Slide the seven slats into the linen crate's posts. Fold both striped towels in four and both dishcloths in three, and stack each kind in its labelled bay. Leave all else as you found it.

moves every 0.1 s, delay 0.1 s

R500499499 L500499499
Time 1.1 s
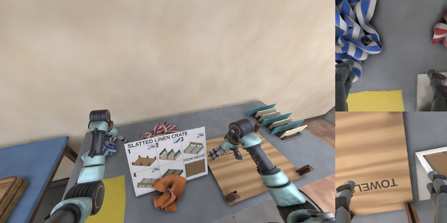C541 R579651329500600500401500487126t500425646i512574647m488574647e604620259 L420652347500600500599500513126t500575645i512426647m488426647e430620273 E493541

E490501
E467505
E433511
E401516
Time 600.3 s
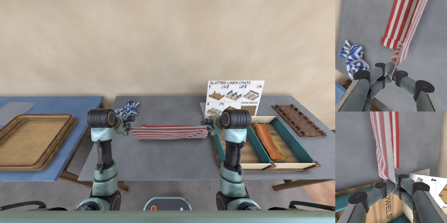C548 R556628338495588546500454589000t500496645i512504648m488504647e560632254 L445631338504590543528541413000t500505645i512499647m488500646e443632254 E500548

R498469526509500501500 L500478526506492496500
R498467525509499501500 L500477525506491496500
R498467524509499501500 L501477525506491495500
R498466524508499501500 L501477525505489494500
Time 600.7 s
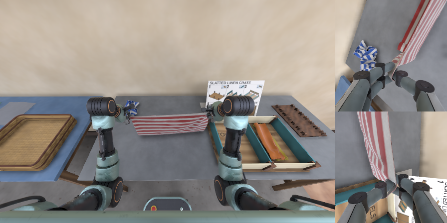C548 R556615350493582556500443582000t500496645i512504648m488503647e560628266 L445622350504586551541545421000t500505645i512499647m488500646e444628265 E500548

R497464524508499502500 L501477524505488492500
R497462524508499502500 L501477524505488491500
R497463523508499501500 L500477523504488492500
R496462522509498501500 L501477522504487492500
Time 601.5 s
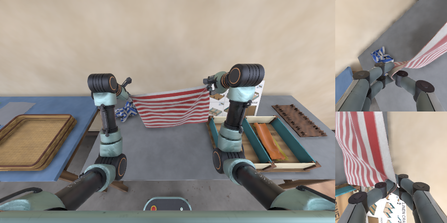C548 R553584371488567573500426568000t500496645i512504648m488503647e559613288 L445603370502579562574540446000t500505645i512498647m488500646e445617283 E500548

R493463513508499502500 L502486513504487492500
R494464510508499502500 L502488511503488492500
R494465508508499501500 L501491509502488491500
R492464507509499500500 L501492508501488490500
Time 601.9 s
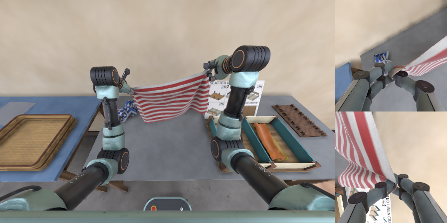C548 R550569377486559580500419559000t500496645i512503648m488503647e557605296 L446597377500575566587533463000t500505645i512497647m488500646e448614287 E500548

R490465507509499500500 L501493506501488489500i500525485
R490465506508499501500 L502493506501488489500
R490467504507498501500 L502495505500489490500
R491469502507499501500 L502496503500490491500
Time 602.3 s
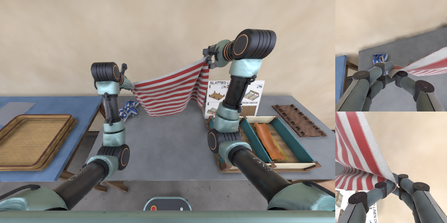C548 R546554381484549586500413549000t500496645i512503648m488503647e554599301 L447594380500574567596519480000t500504645i512497648m488501646e448611290 E500548

R492474501507499500500 L502497501500491492500
R493481500505499500500 L501499500500494494500
R496488499 L501499499500496496500
R498494499502500501500
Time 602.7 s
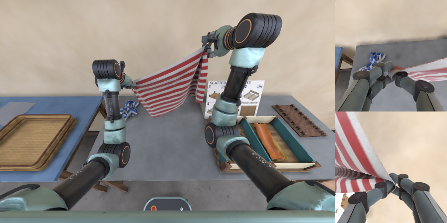C548 R542543382482541589500409542000t500496645i512503648m488503647e550593304 L447594382500574567599507492000t500504645i512497648m488501646e449610291 E500548

hold
R500499498500500500500
R500499498
hold
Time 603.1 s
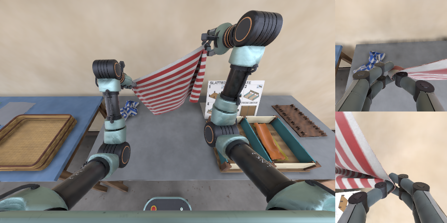C548 R542541382482540590500409541000t500496645i512503648m488503647e550593304 L447594382500575567600506493000t500504645i512497648m488501646e449610291 E500548

hold
hold
hold
hold
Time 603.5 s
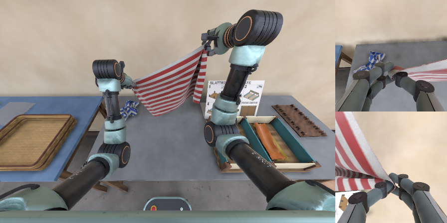C548 R542541382482540590500409541000t500496645i512503648m488503647e550593304 L447594382500574567600506493000t500504645i512497648m488501646e449610291 E500548

hold
hold
R500499498
L500499498
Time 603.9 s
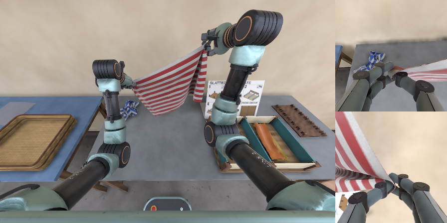C548 R542541382482540590500409541000t500496645i512503648m488503647e550593304 L447594382500575567600506493000t500504645i512497648m488501646e449610291 E500548

hold
R500499498
hold
hold
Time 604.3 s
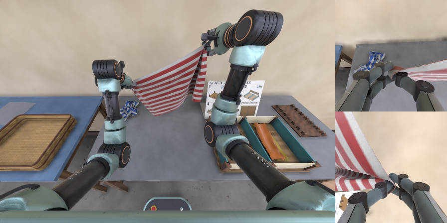C548 R542541382482540590500409541000t500496645i512503648m488503647e550593304 L447594381500574567600506493000t500504645i512497648m488501646e449610291 E500548

hold
hold
hold
hold
